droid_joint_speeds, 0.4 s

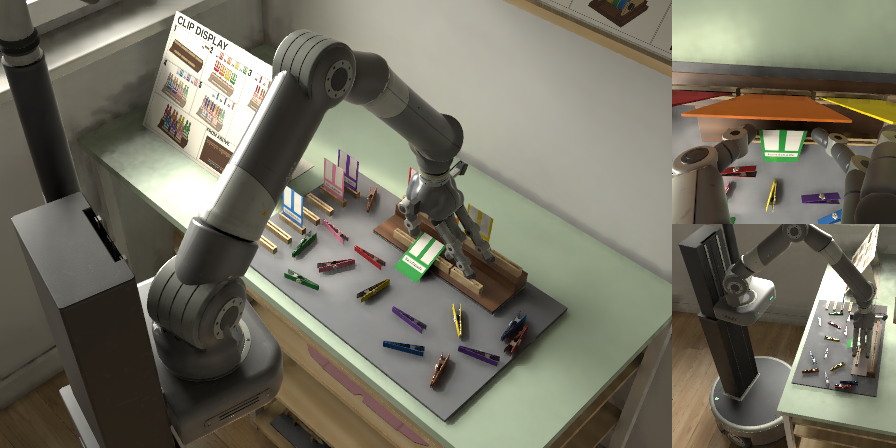R joints -22 44 -10 97 -2 43 74, 635 140 60, 6 -1 -100, 21 -98 2, 75, tips 0 -50 176, 30 125 157, 0 48 178, -30 124 157. Torso joints 731. Base. Camera -231 -852 1361, 38 61 -69, 84 -54 0

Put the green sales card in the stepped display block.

[0.00, 0.00, 0.00, 0.00, 0.00, 0.00, 0.00, 0.70, 0.000, 0.018, -0.002, 0.000, -0.004, 0.004, 0.000, -0.024, -0.002, 0.000, -0.010, 0.008, 0.000, 0.000, 0.000, 0.000]
